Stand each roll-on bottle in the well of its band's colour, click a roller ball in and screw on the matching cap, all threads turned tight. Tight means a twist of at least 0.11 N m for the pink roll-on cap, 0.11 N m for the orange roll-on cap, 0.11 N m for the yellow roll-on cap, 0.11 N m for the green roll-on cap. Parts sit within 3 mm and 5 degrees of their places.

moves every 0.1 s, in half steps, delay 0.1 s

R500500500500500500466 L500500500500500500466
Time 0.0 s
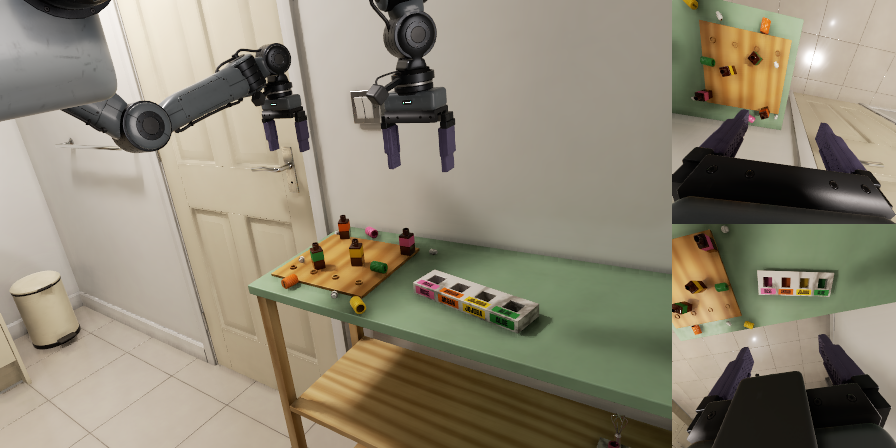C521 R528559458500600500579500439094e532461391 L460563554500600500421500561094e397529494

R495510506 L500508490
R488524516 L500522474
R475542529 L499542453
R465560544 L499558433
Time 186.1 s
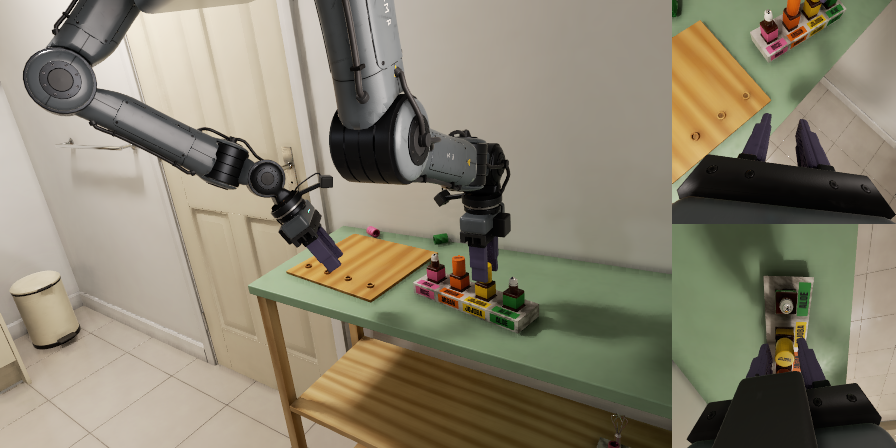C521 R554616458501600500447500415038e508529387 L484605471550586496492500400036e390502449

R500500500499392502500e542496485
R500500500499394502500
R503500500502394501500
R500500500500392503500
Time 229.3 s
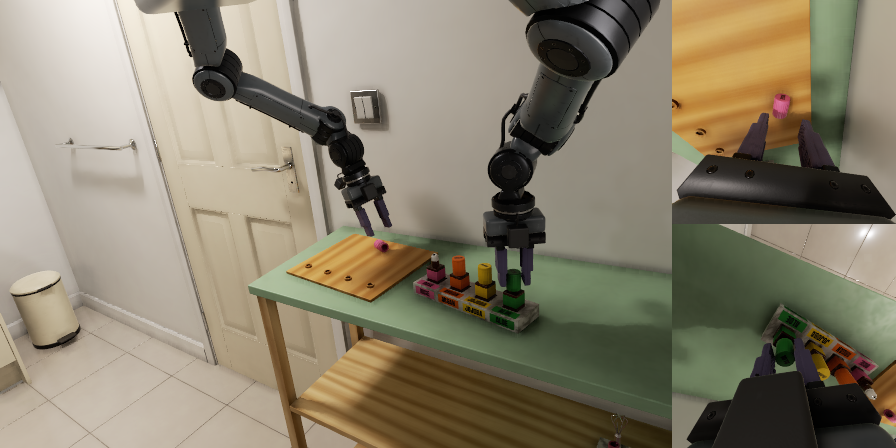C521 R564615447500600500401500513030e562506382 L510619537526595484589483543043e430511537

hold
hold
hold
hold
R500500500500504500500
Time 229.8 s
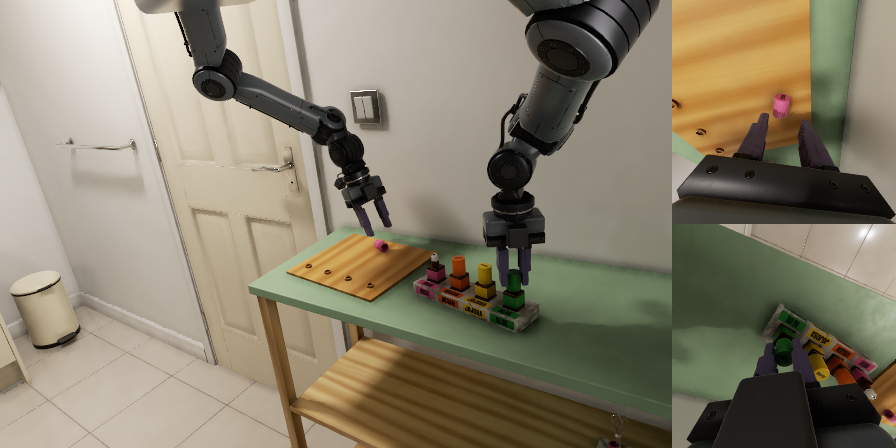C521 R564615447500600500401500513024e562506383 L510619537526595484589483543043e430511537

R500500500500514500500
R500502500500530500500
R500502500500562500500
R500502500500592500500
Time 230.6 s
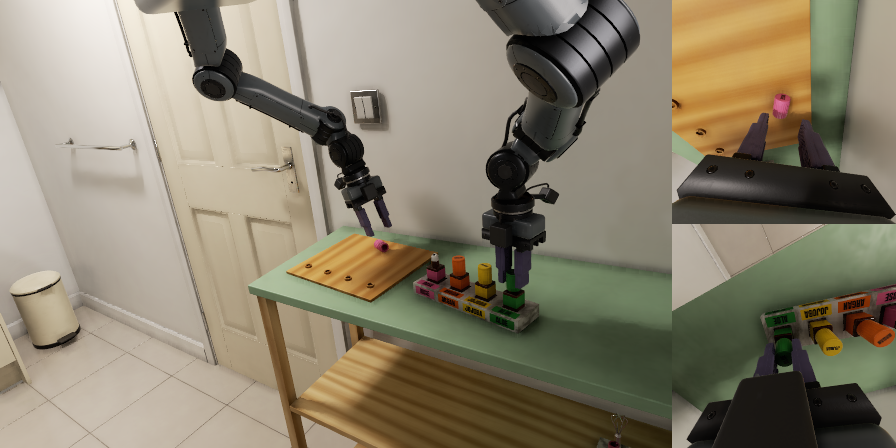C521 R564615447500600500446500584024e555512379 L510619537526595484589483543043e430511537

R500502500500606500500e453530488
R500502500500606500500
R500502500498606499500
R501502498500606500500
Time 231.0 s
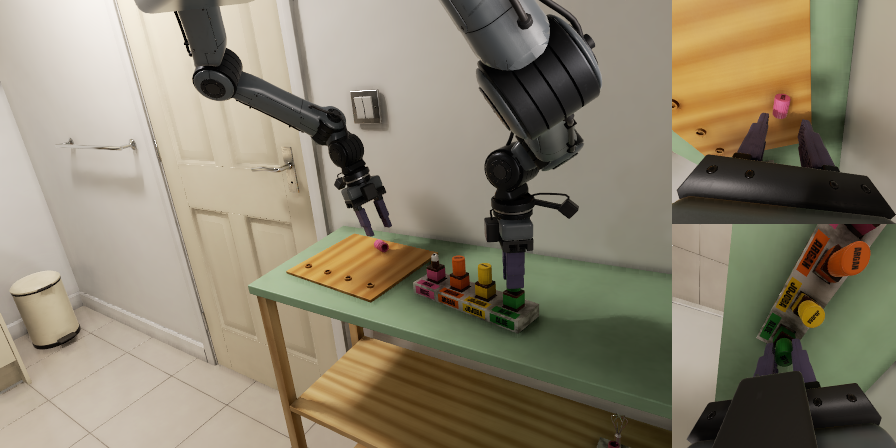C521 R564615447500600500535500594024e543519377 L510619537526595484589483543043e430511537

R501502498500606500500
R500502500500606500500
R500502500498606499500
R500502500498606499500
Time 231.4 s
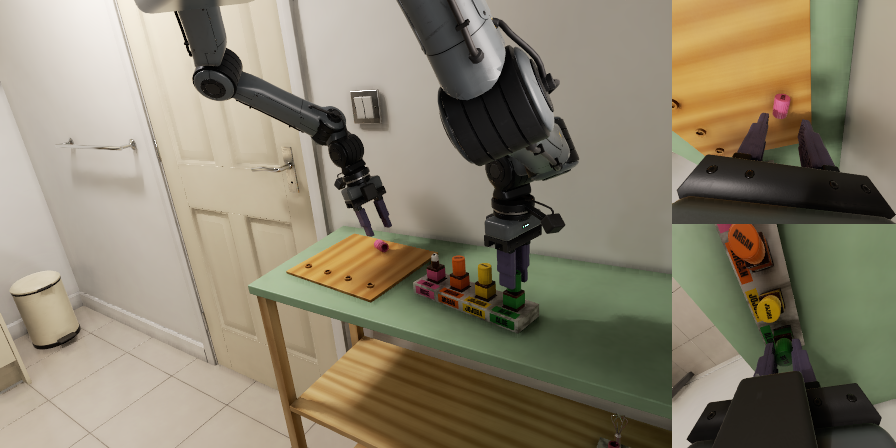C521 R564615447500600500588500548024e535523376 L510619537526595484589483543043e430511537

R501502498500608500500
R501502498500606500500
R500502500500606500500
R500502500498606499500
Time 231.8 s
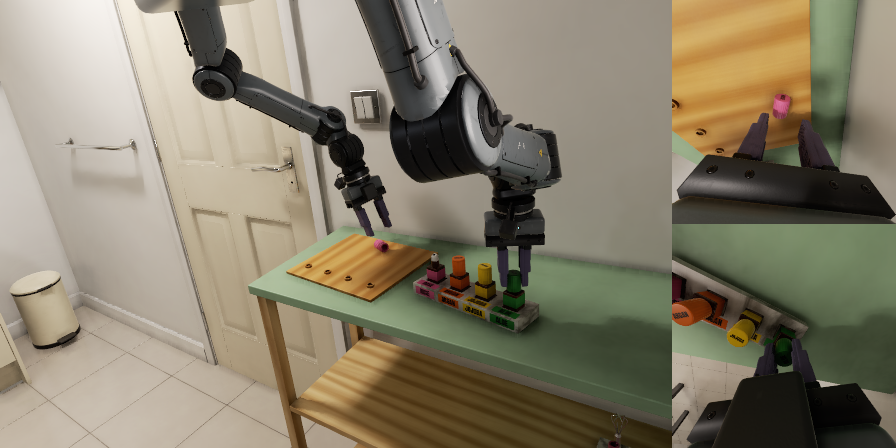C521 R564615447500600500595501469024e522527377 L510619537526595484589483543043e430511537

R498502499498606499500
R498502499500606500500
R500502500500606500500
R500502500500606500500
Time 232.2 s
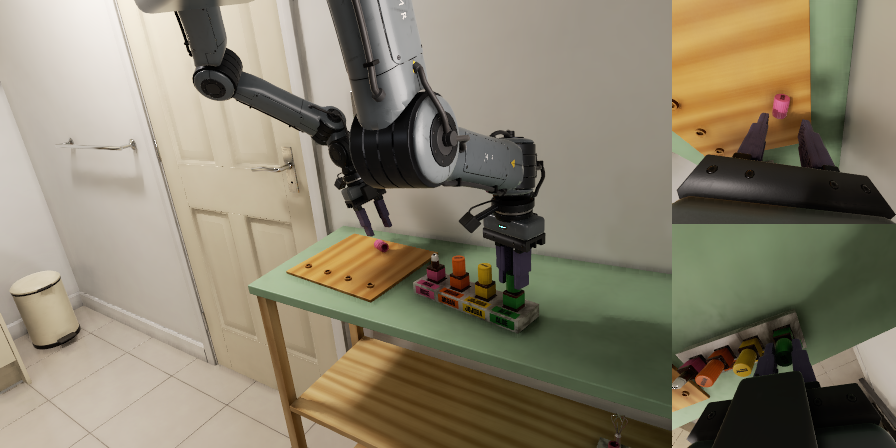C521 R564616447500600500533500406024e510529381 L510619537526595484589483543043e430511537

R500502500498606499500
R500502500498606499500
R500502500500606500500
R500502500500600500500
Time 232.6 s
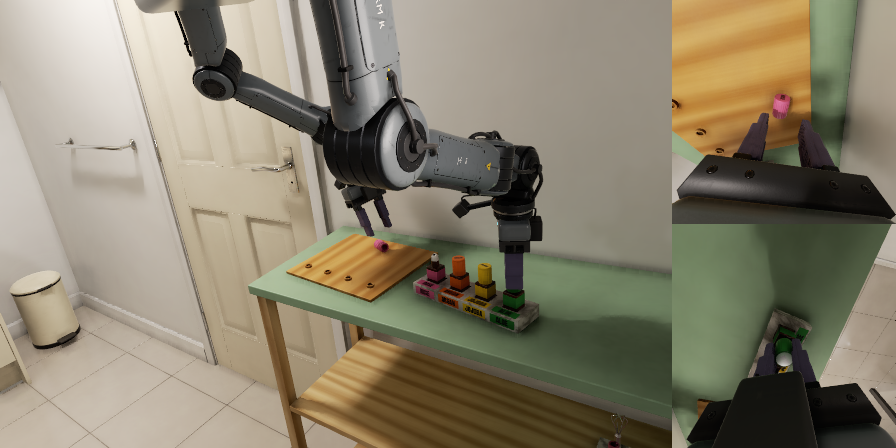C521 R564616447500600500463500407024e505529385 L510619537526595484589483543043e430511537

R500502500498574499500
R500502500498544499514
R500502500500520500500
hold
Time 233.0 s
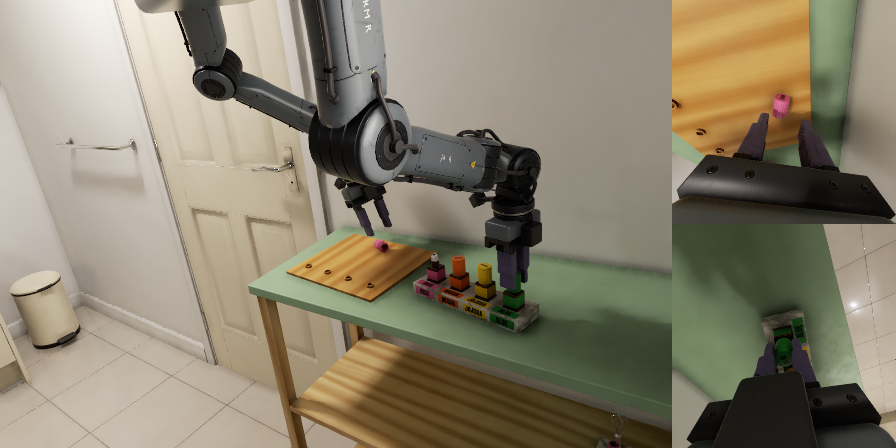C521 R564616447500600500417500444024e501529391 L510619537526595484589483543043e430511537

hold
hold
hold
hold
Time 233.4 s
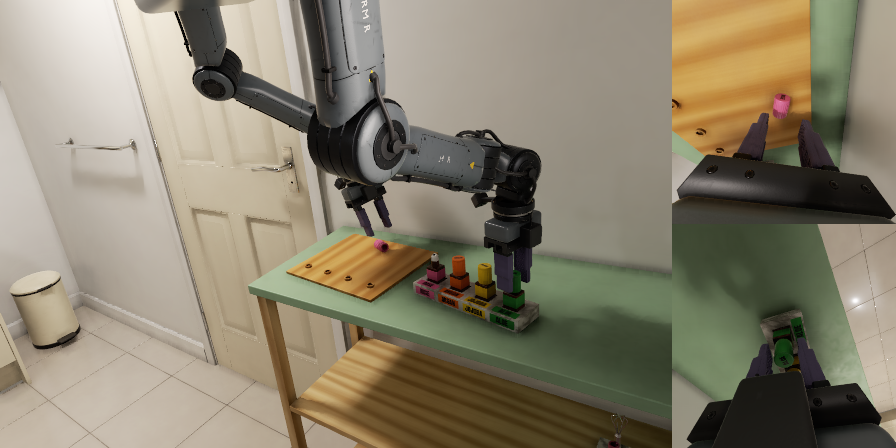C521 R564616447500600500417500444038e502529391 L510619537526595484589483543043e430511537

R500498500500476500500 L500518500500498500500
R500498500500450500500 L500534500500496500500
R501500498500424500500 L501540498
R500500500500402500500 L500536500501498498460
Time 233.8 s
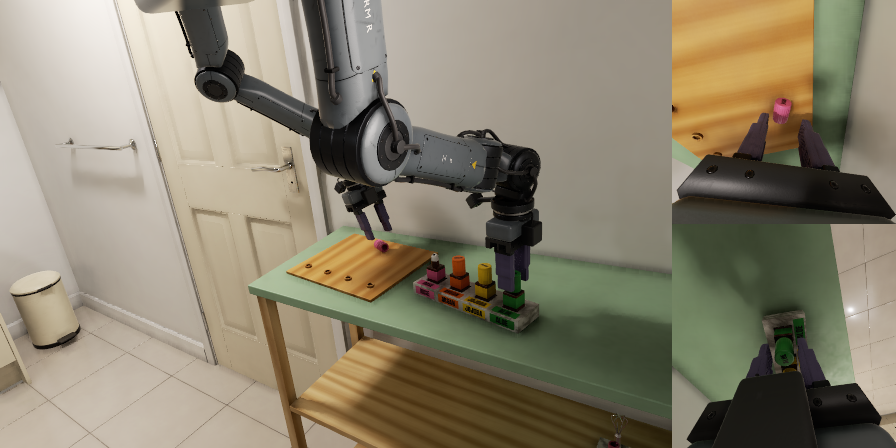C521 R564616447500600500429500430038e503529389 L510623537526595484588483545043e432512536

R502500501500394500500 L502528501501500498460
R500500500502392501500 L500520500500500500460
R500500500502392501500 L502510501
R500500500500392500500e538498474
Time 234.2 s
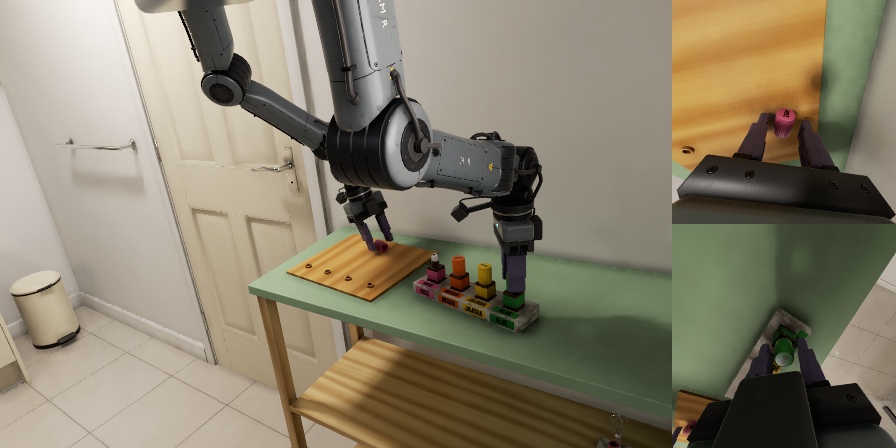C521 R564616447500600500499500400038e508529383 L510629537527595485588483545043e436514533

R500500500500392500500 L498500499500500500471
R502500501502392501500
R502500501500394503500
R500500500499394502500
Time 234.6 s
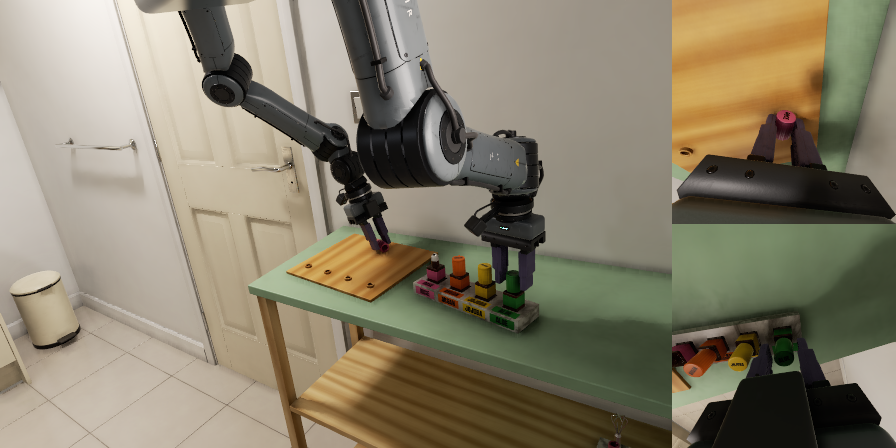C521 R564616447501600500574500432038e516529378 L510629537527595485588483545024e436514533

R500500500500394500500
R500500500502394501500
R500500500500392503500
R500500500499392502500
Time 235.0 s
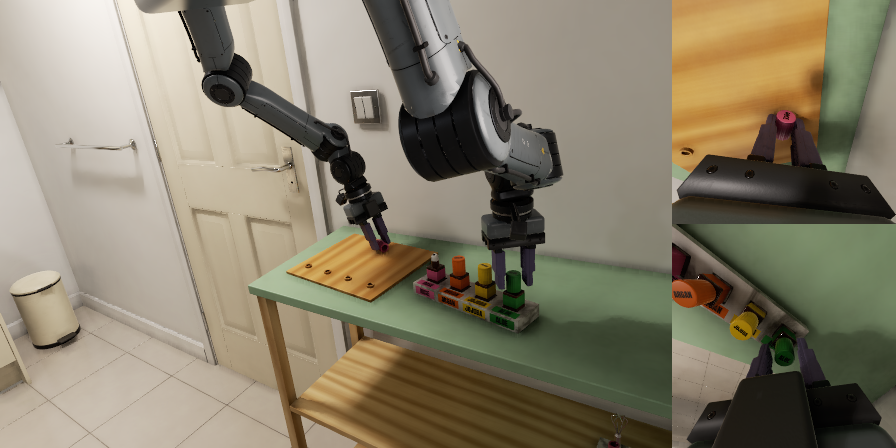C521 R564616447501600500600499508038e528526376 L510629537527595485587483545024e436514533

R500500500500392500500
R500500500500394500500
R500500500500392500500
R502500501500392503500
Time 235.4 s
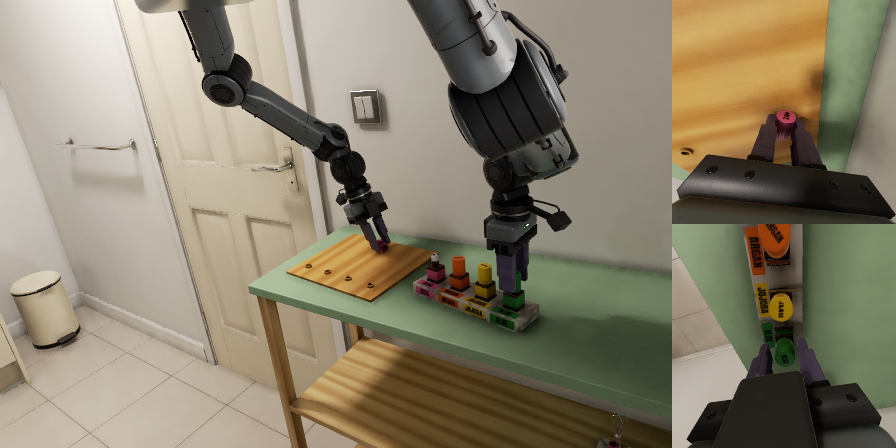C521 R564616447501600500561500579038e541521376 L510629537527595485587483545024e436514533

R501500498499394502500
R500498500500394500500
R500500500500392500500
R502500501500392500492
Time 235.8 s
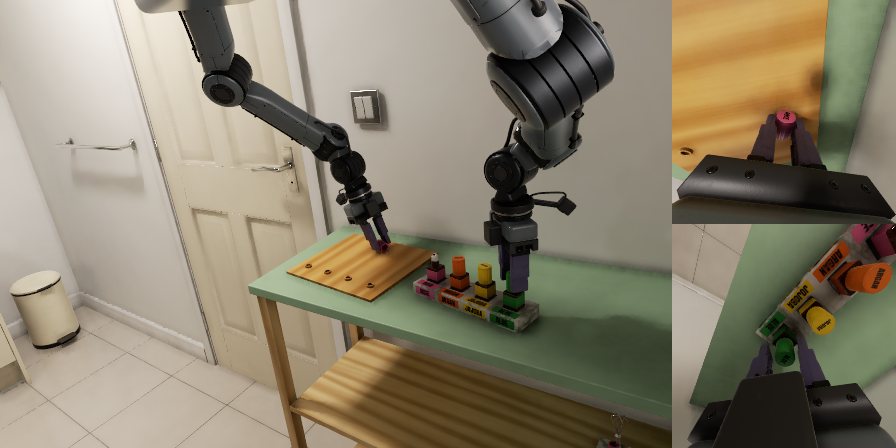C521 R564616446501600500473500596038e554513379 L510629537527595485588483545024e436514533

R500500503499392502500
R500500500499396502500
R500498500502416501500
R498498499502440501500 L500500500
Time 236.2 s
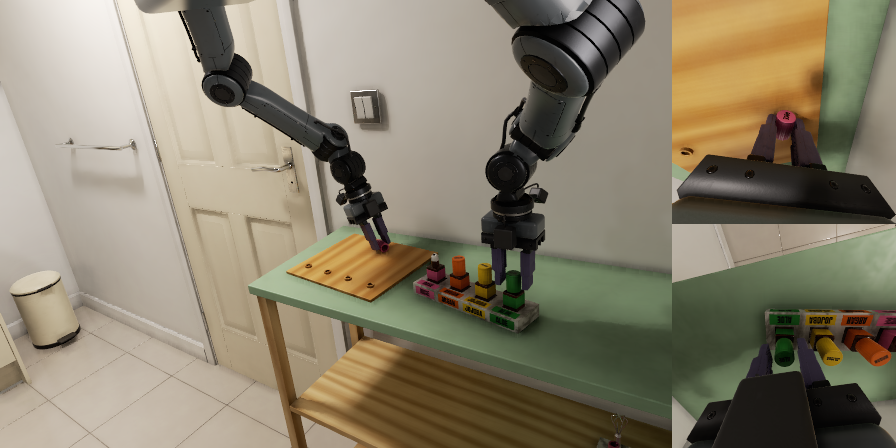C521 R564616447500600500416501555032e559508382 L510629537527595485587483545024e436514533

R498500499500468500500
hold
hold
R500500500500502500485
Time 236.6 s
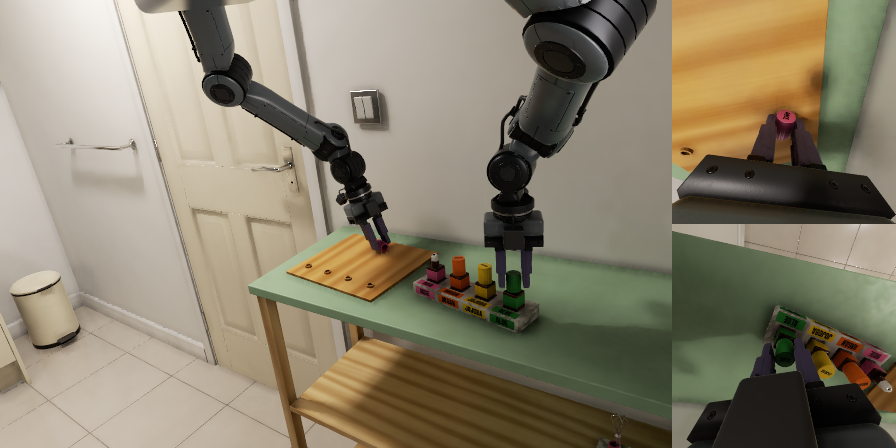C521 R564616447500600500404500529030e562506383 L510629537527595485588483545024e436514533

hold
hold
hold
hold
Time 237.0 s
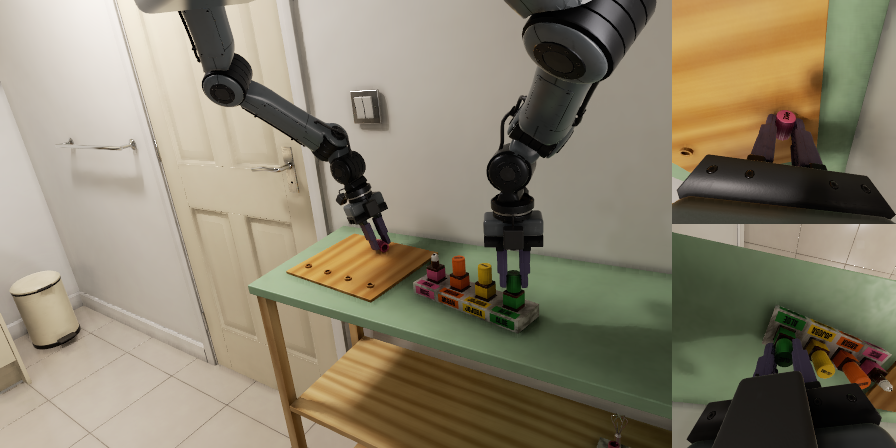C521 R564616447500600500404500529024e562506383 L510629537527595485588483545024e436514533

hold
R500500500500502500500
R500500500500522500500
R500500500500546500500
R500500500500576500500
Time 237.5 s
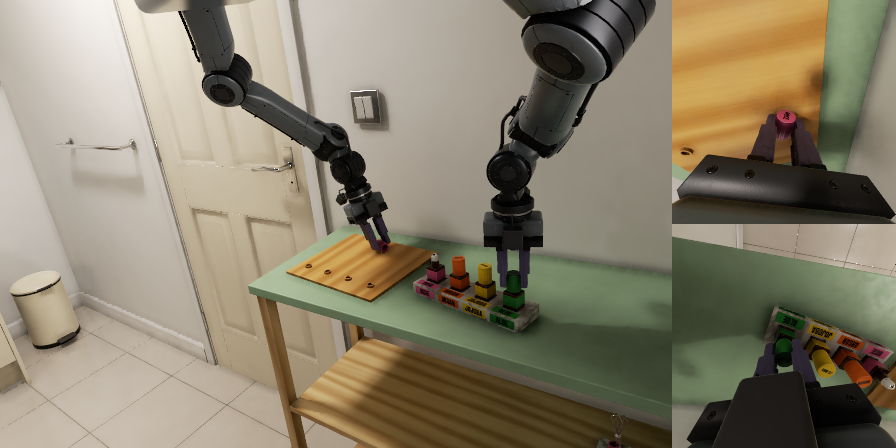C521 R564616447500600500407500536024e561507382 L510629537527595485588483545024e436514533

R502500501500598500500
R502500501500606500500e462532483
R502500501500608500500
R500502500501608498500
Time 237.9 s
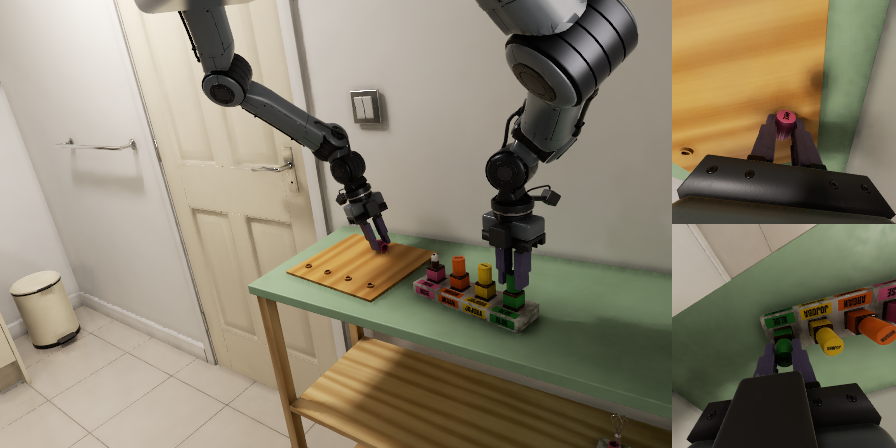C521 R564616447500600500459500591024e553514379 L510629537527595485588483545024e436515533

R500502500501608498500
R502500501500608500500
R502500501500608500500
R502500501498608499500
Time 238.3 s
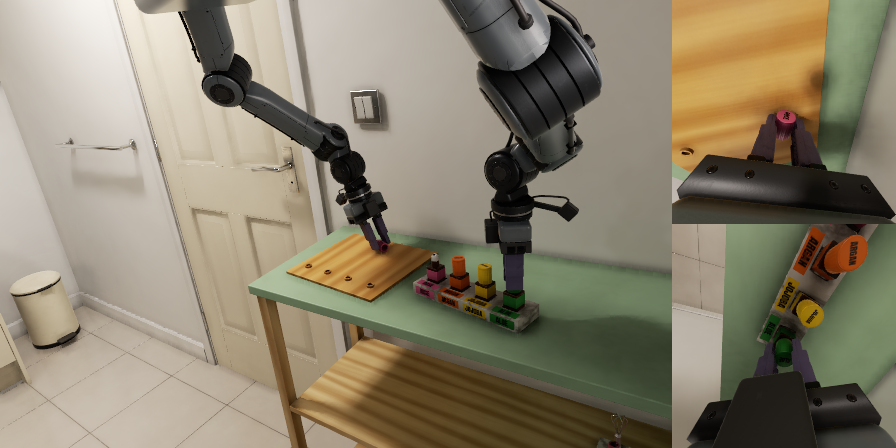C521 R564616447499600500530500595024e546518377 L510629537527595485588483545024e436515533

R501500498498608499500
R501500498501608498500e438526494
R501502498501608498500
R500502500498608499500
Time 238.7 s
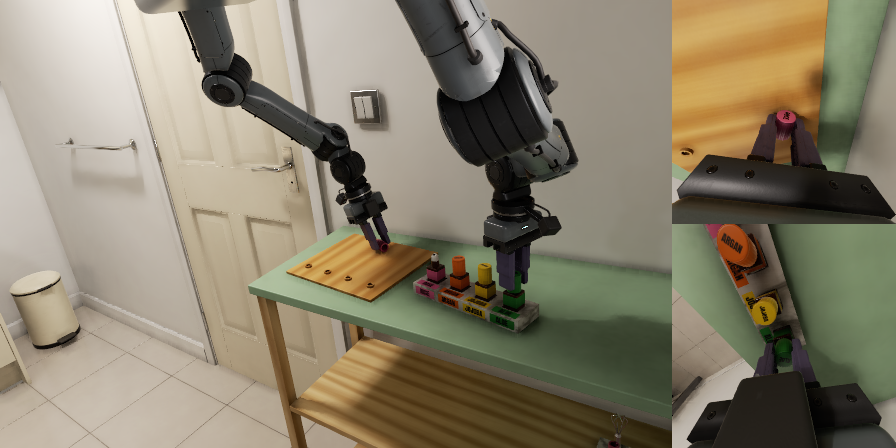C521 R564616447500600501595500532024e531525376 L510629537527595485588483545024e436514533

R500500500498608499500
R501500498500608500500
R501500498500608500500
R500500500498606499500
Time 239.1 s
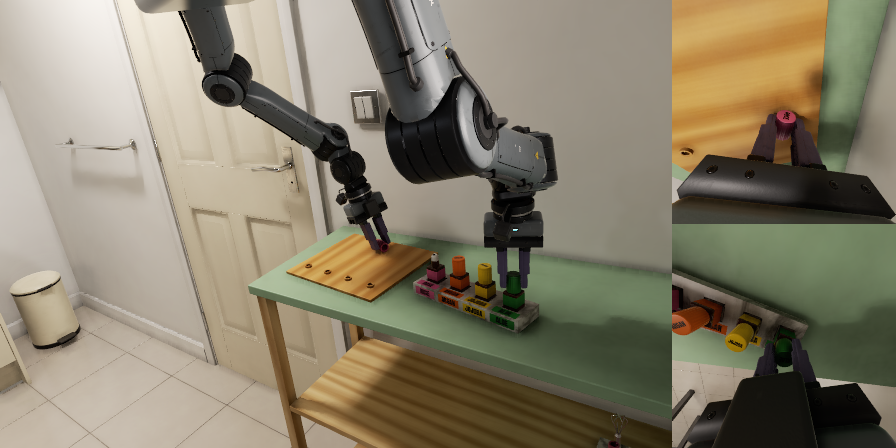C521 R564616447500600500592500460024e521528377 L510629537527595485588483545024e436514533

R500500500498606499500
R500500500500606500500
R500500500500608500500
R500500500500608500500
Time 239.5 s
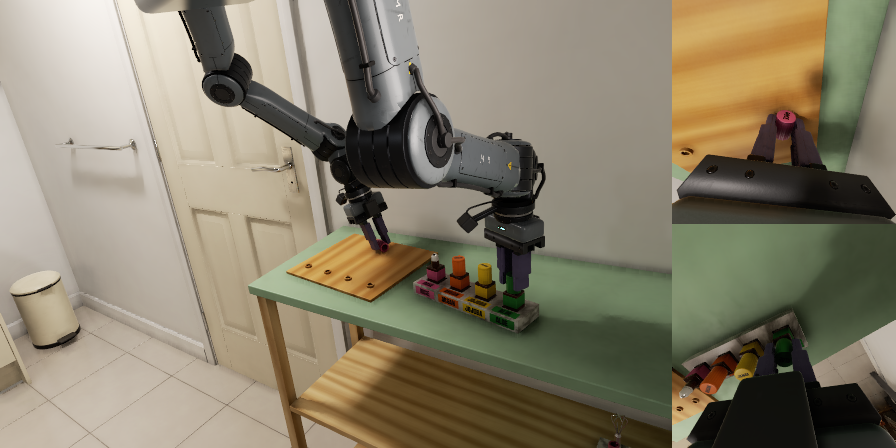C521 R564616447500600500533500406024e511529381 L510629537527595485588483545024e436514533

R498500499498608499500
R500500500498608499500
R500500500500604500500
R500502500500586500500
